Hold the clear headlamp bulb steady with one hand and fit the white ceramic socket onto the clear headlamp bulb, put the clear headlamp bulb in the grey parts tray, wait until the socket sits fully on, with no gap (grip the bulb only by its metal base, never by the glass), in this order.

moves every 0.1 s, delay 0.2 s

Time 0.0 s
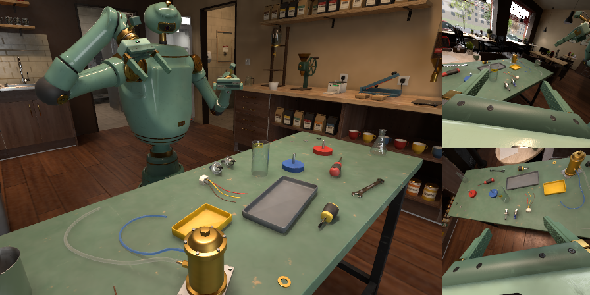C520 R449513459565573478456513411110e366524450 L506532539494507400400500506110e493576645

hold
R499496501 L499496500e502495503
R499489501e500491500 L499489501e506484508
R499480501e500483500 L499480501e508473510
R499475501e499476500 L499475501e507468509
R499473500e498473501 L500474501e506467507
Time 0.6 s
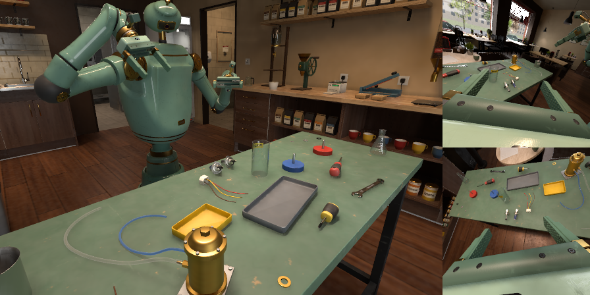C520 R448509460565573479456513411110e366520450 L506527539494506400400500506110e495570648

R500475500e497474501 L501476500e505469507
R501481500e497479502 L501481500e502472508
R501490500e498489502 L500490500e499479508
Le499490505
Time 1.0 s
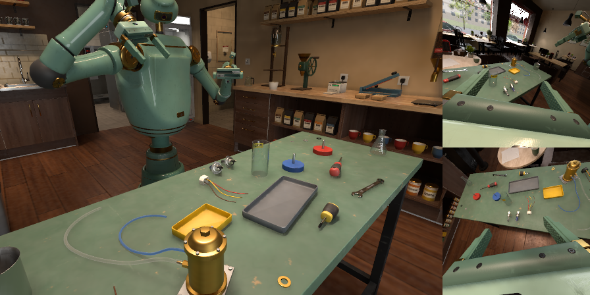C520 R448499460565573479456513411110e365509450 L506517539494507400400500506110e497557651

R500500500 L500500500
hold
hold
hold
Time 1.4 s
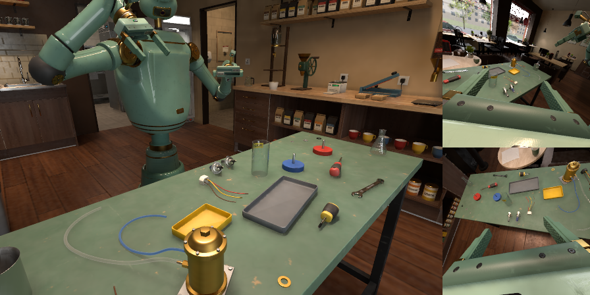C520 R449498459565573479456513411110e365509450 L506517539494507400400500506110e497555652

B501498498
B505491493
B511482487
B516473480
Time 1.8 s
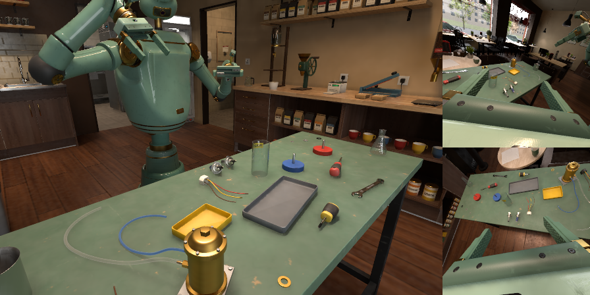C520 R448498459565573478455513411110e364509449 L506516538493506400400500507110e497555650

B520465474
B523458469
B527452465
B529448461
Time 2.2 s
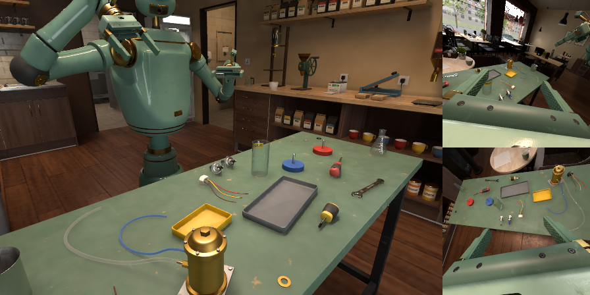C520 R439498440563573473449513415110e355509437 L503517515486506401401500514110e502555628

B530445459
B531444458
B531444459
B530447461
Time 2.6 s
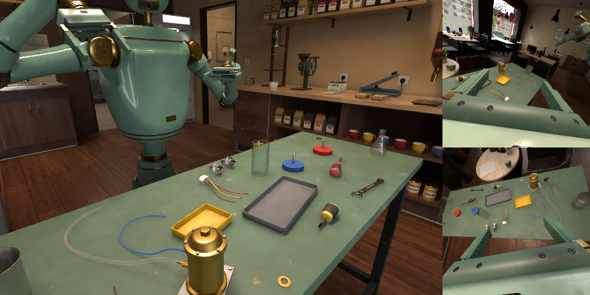C520 R423498412560573466440513421110e340509419 L495517479475507403403500525110e507555592

B528451464
B525456467
B521462472
B517470478
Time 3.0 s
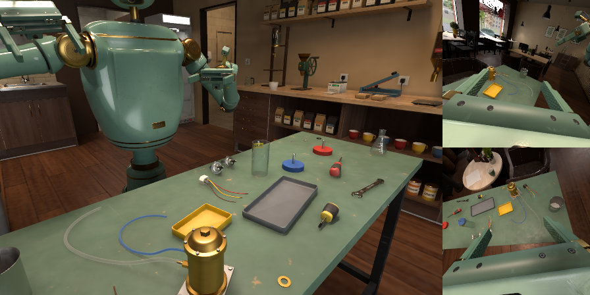C520 R406498388556573460432513428110e323509405 L484517447465507407406500535110e509555558

B512479485
B507489492
hold
hold
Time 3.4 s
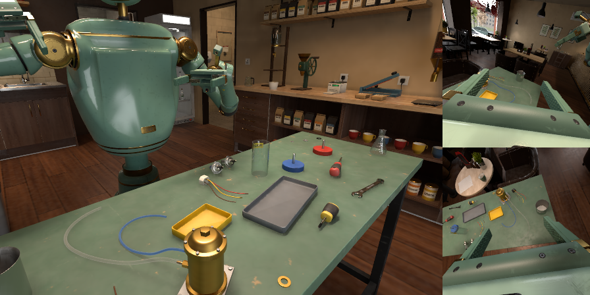C520 R396498378554573458428513431110e315509398 L478517433461507408408500540110e508555543

hold
hold
hold
hold
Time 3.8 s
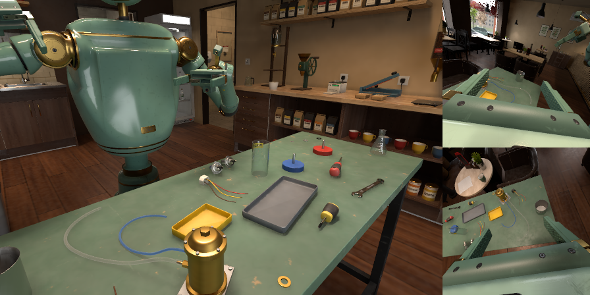C520 R397498378554573457428513432110e315509398 L478517433461507408408500540110e508555542

hold
R502506496505501498500 L498506500497498498500
R505514491511502495495 L495514500494497496495
R511525487519502492500 L491517502492497496500
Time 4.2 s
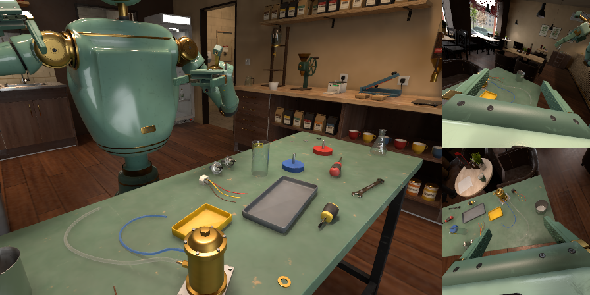C520 R397499378554573459428515432110e315509398 L478517434461506408408502539110e507555543

R518533485525502491491 L487517506491498497494
R527539487527501491500 L485515510489499498500
R533541491527500492496 L484512513488500498497
R538540497525498494500 L484508517488501500500
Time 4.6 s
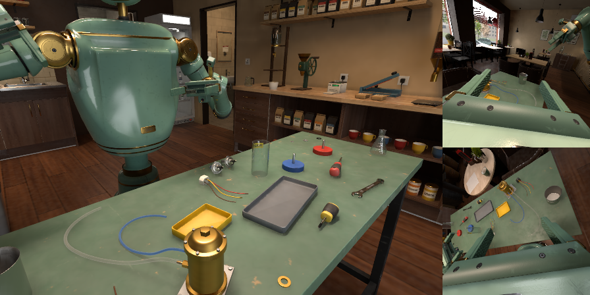C520 R404512372562576482430544444101e318517399 L473524436465495407407511535103e498560551

R541537503523497496497e522510486 L485505519488500503497
R543534508520495498500e530515484 L489502520489499505500e493494526
R544531512517494499500e537521484 L493501519489497506497e468507523
R545528517515494500500e542524486 L498497519489495507500
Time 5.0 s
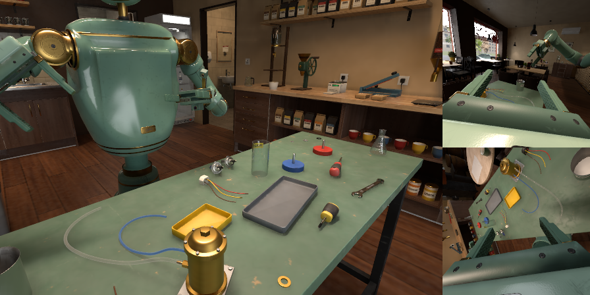C520 R421528372566574511435564459094e327522393 L468527443465479409406514532097e495557563

R545527521514493501495e545524489 L504495519489493509497
R545525525513492503500e547521491 L513496518491489511500
R545523527511491504497e547518493 L521498516493485512497
R544522530509491505500 L529503514496482512500
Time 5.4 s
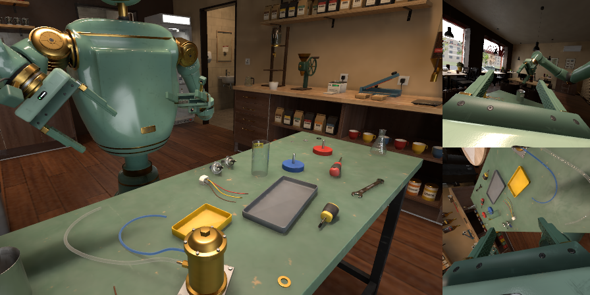C520 R439539380562571533437571467089e345531388 L469526451479462410402506520091e468563570

R542521532508491505500 L534508511500479511497
R540519535506491506500 L537515509504478511500
R539519537505490507495 L537520508507478510500
R537518539503489508500 L536525508510479509500
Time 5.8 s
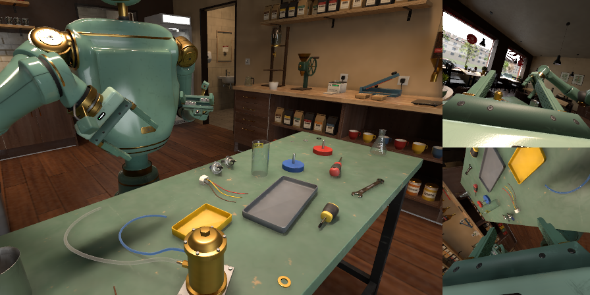C520 R457549393551570550436570467086e364536387 L483530456511461409401490492085e446563571

R535518540501489508497 L535530508513480509496
R532519542499489509500e548501509 L532533508515481508500
R530520543497489510496e549499511 L529536510517482508500
R527521543494489512500e549494513 L524539511520484508500
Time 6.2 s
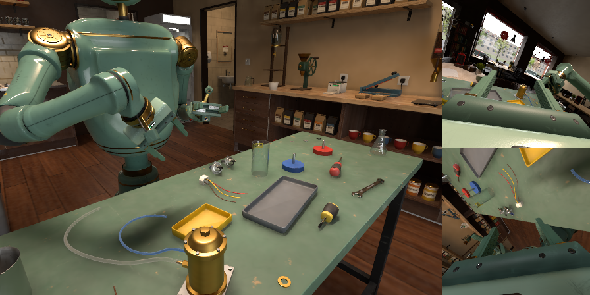C520 R472557410533574558434562459078e385537389 L497542459541480411409482462081e446561574

R524523542491488513496 L520541512521486508496
R521527540487487514500 L514542513523489508500
R518531536482487515496 L509543513524491509500
R515530524476488514500 L504543514524494509500
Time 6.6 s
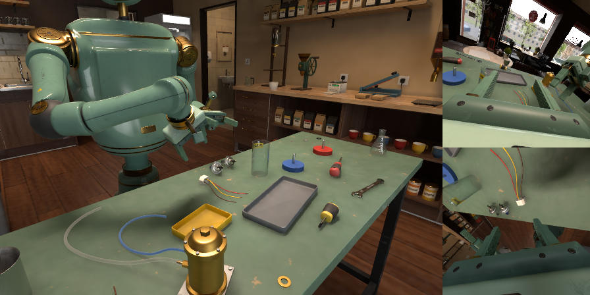C520 R482567428508585553432543440070e406533395 L506559464559511420421487440077e459559579

R512526511473489512500 L500541515523496509497
R508518500477492508500 L496534513520498508500
R505510495483496505500 L494525510516500507500
R502504495490498502500 L495514505510501505500
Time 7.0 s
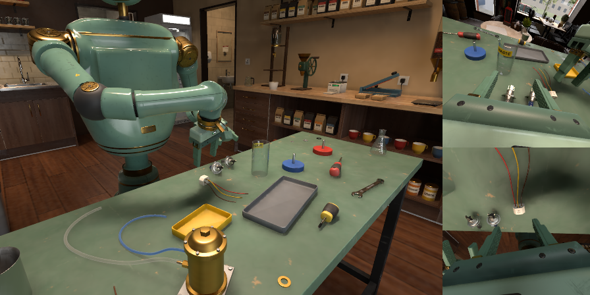C520 R487578434486597521439508422066e424524406 L506575469560542432426497433074e464559578

R501501498496499501497 L498505502504500502500
R500499500500500500497 L500500500
hold
L500499500
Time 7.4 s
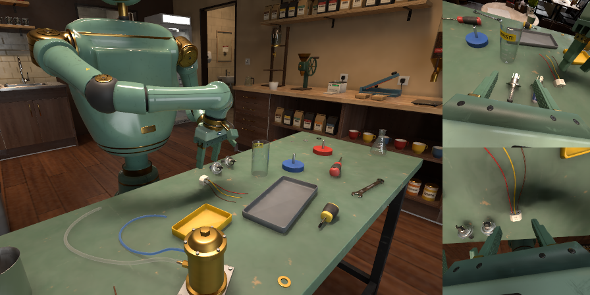C520 R488579432483598512440500420063e427522408 L505579471558550436426500433074e465559577

hold
hold
R499507501500501500491 L501505499500501500486
R498515502500503500500 L502512498500502500500
R498523503500505500500e498509502 L503520496500503500500
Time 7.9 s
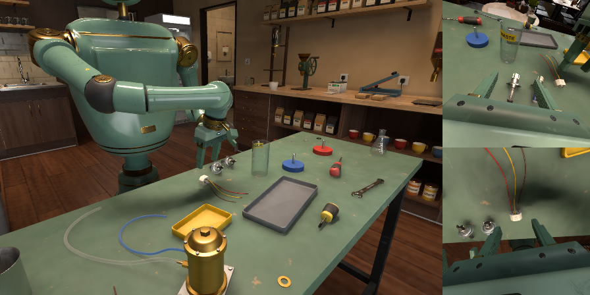C520 R488580433483598513439500420054e427522408 L505579471558550436426500433074e465559577

R497527504500506500500e497510503 L504525494500504500500
R497527503 L504525493500504500500
R496523503500502500500 L504521494
R497519503 L503517496
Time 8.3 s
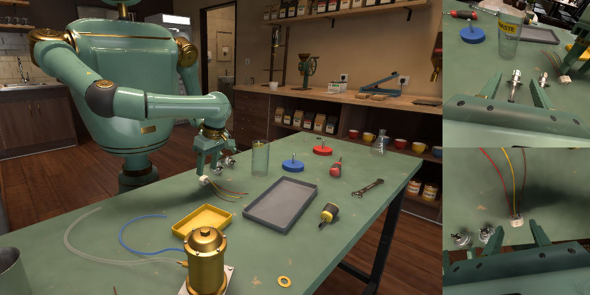C520 R487589434484598514434500425054e426527410 L507588468555550433423500436060e469559577

R497514503 L503512496
R498508502 L502507497
hold
hold
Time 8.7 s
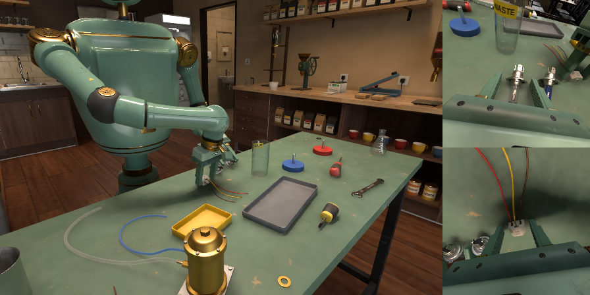C520 R486597435484598514433500425054e425530411 L508595466554550433422500437060e469560575

hold
hold
R500500500500500500460 L500499500500501500460
R500500500500500500460 L500499500500501500460
R500499500500500500463 L500500500500500500460
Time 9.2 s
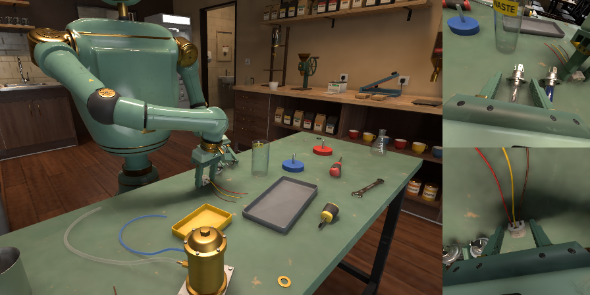C520 R486597435484598514433500425052e425530411 L509595466554550433422500437059e470560575

L500500501500500500490
L499499501500500500490
L499499500500500500490
R500498500 L500499500
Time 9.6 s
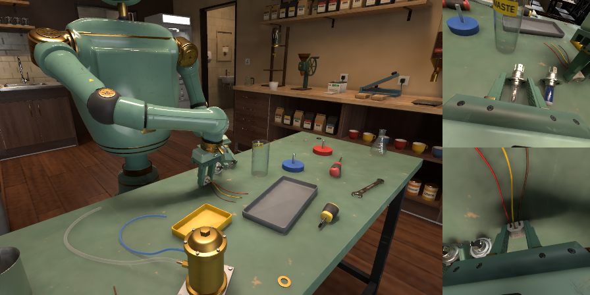C520 R486597435484598514433500425031e425530411 L509595466554550432422500438042e470560575

R500491500 L501493499e498501499
R500482500 L502485498
R500468500500501500500 L502474496
R499457498500503499500 L502465493500501500500
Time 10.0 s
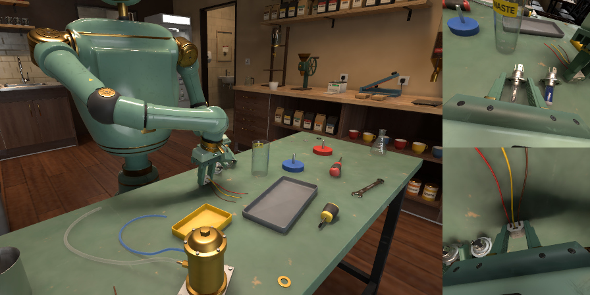C520 R486595435484598514433500425031e425528410 L509593466554550432422500438042e470560575

R497454491501512498500 L498460485504508500500
R495457483503523497500 L491461478508517500500
R493466476505531496500e471504474 L483467472512525499500
R492477473506535495500 L478475470514529499500
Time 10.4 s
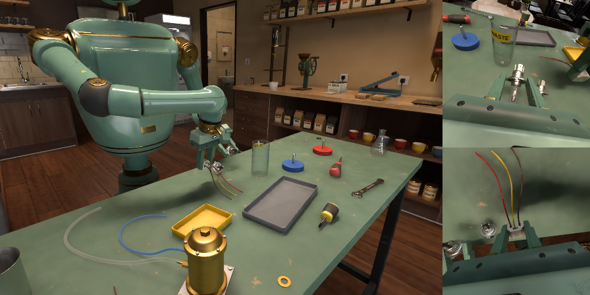C520 R485578433489598516425502434031e421522401 L508579462549553430417502444042e481560570

R492486472506537494500 L475481470515531499500
R493490471505538494500 L475484471516531500500e544489451
R493491471505537495500e465512487 L475486472516531500500e538487446
R494491474505535495500e468510489 L475486472515531500500e533485443
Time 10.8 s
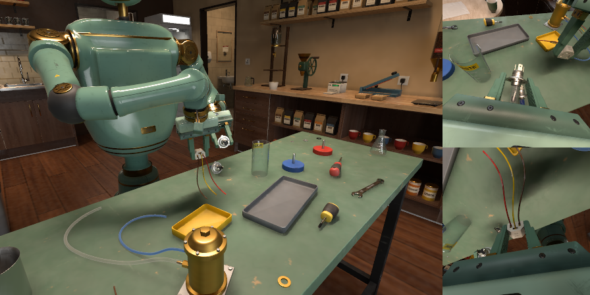C520 R482569421508596525403513479031e406528393 L499569450521566428402512482042e501557554

R497492486504529495500e477511495 L477489470513527500500
R501493498503522496500e487508499 L480492470510520500500
R504495509501512498500e498500499 L485496475506511500500
R504497515 L491499482
